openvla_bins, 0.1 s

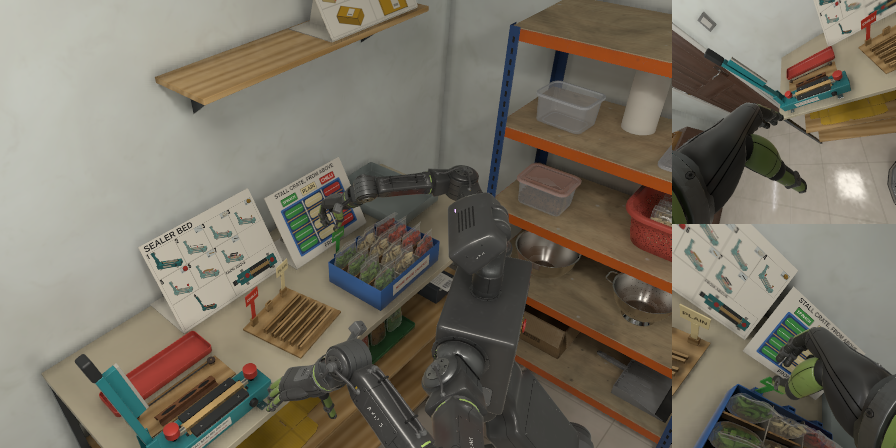R -16 3 1908, -7 75 66, -76 -47 46, 21, tips 15 29 124, 24 65 126, 6 65 125, -10 40 66, -22 39 60. L -63 366 1210, 4 80 60, 93 19 -31, 96, tips 15 12 123, 21 -106 124, 4 -106 125, -13 -107 122, -28 -104 102. Base. Camera 1361, -4 -80 -60

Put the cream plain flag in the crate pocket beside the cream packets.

112 137 122 129 126 126 57 128 128 128 128 128 128 128 128 128 128 128 128 128 128 128 128 128 128 128 128 128 255 128 128 128 128 128 128 128 128 128 128 128 128 128 128 128 128 128 128
